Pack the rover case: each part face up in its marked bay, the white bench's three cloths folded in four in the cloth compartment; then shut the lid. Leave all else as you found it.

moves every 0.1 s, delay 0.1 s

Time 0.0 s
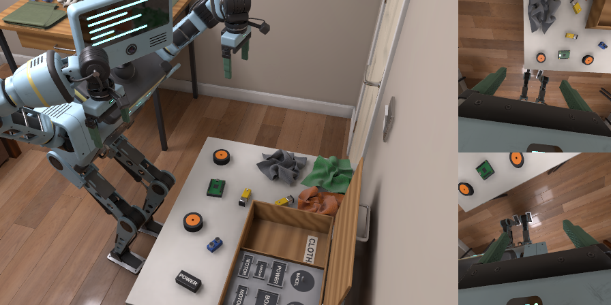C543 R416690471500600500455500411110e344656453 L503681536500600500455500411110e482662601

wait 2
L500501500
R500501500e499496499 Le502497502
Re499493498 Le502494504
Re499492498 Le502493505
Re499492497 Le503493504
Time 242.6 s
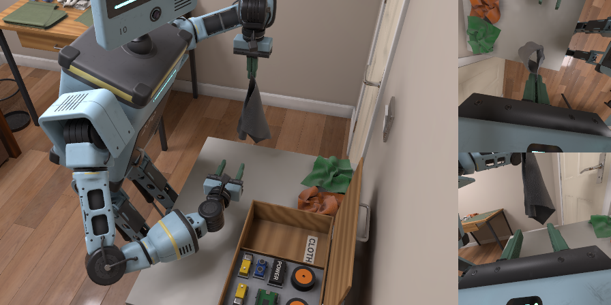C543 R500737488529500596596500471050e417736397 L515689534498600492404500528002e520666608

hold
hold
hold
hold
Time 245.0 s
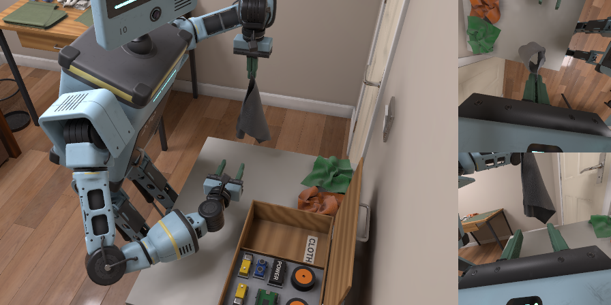C543 R500737488529500596596500471050e417736397 L515689534498600492404500528002e520666608

hold
hold
hold
hold
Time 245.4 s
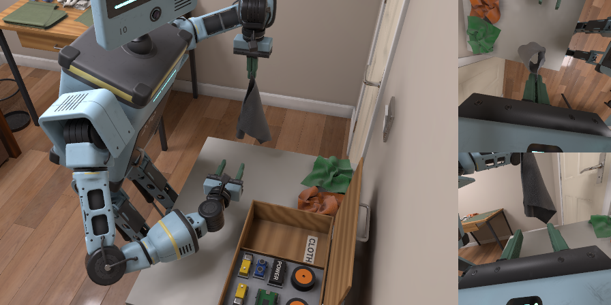C543 R500737488529500596596500471050e417736397 L515689534498600492404500528002e520666608

hold
hold
hold
hold
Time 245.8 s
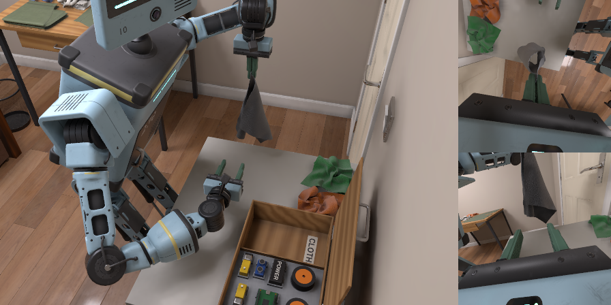C543 R500737488529500596596500471050e417736397 L515689534498600492404500528002e520666608

hold
hold
hold
hold
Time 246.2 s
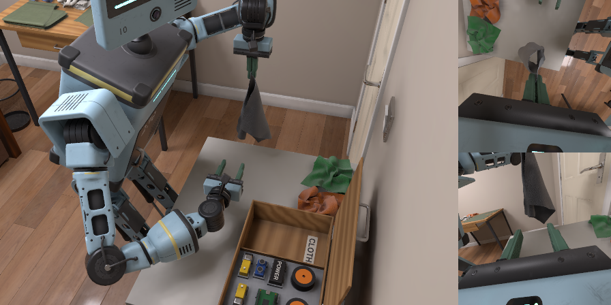C543 R500737488529500596596500471050e417736397 L515689534498600492404500528002e520666608

hold
R500500500500500500494
R501500501 L500500500500498500500
R501499503500501500500 L500500500500496500500e497492505
R502498505499503500500 L500500501500492500500e495487507
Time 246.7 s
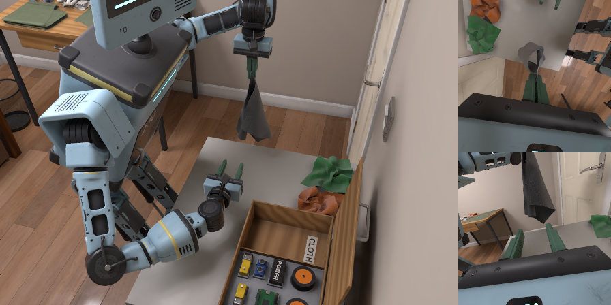C543 R500737488529500596596500471044e417736397 L515689534498600492404500527002e520666608

R502497507499504500500 L499499501500489500500e494486509
R503497508499505500500 L499500501499487501500e494488507
R503497508499505500500 L500500501499486501500
R503497508500505501500e504496497 L500500501500486500500
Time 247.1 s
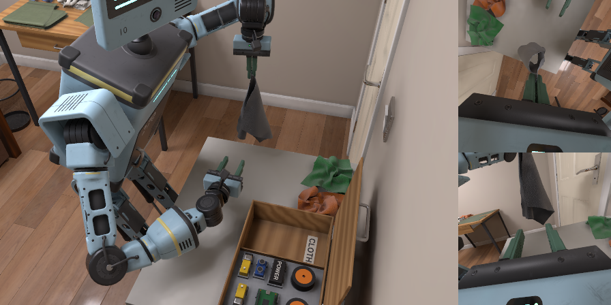C543 R501736492535502594594500465044e418736397 L515689534499600491400500509002e517660612

R504496508500505501500 L500499501500486500500
R503497508499505500500 L500500501500487500500
R503497509499505500500 L500501501500487500500
R503497508499505500500 L500500501500486500500
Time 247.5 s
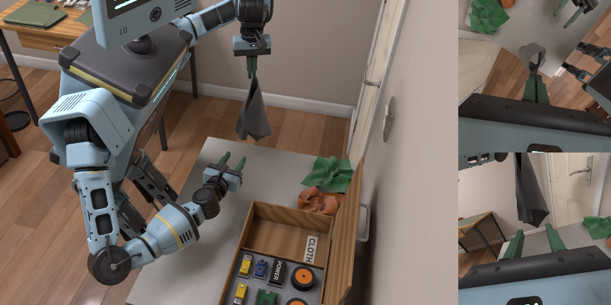C543 R503735495542503591591500458044e421734395 L515689535501600491401500489002e517659613

R503497508499505501500 L500500501500486500500
R503497510499505501500e524479488 L499500501500486500500e497494502
R503495510500505500500e533469485 L499500501500487500500
R502493510501504500500e540461486 L500500501500488501500
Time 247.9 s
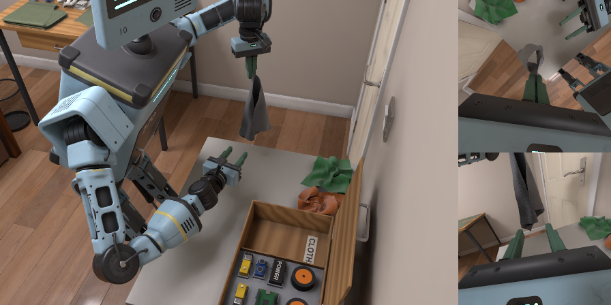C543 R504733500549504587587500451044e431725391 L514689535503600492405500467002e516657614

R501496508500503500500e544456489 L500500501500489501500
R503500503499504501500e538459494 L500500501500489500500
R504500503499505501500 L500500501500487500500
R503499506498505500500 L499500501500486500500
